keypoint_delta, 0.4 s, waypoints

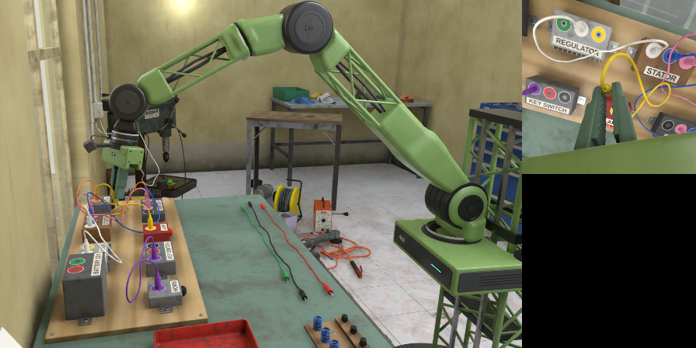R -349 383 1109, -15 98 -14, -72 -1 69, 10. Base. Camera 1374, 1 27 96, 100 -2 0

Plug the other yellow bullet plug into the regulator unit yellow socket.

R469553465451479463466479449 B500500500
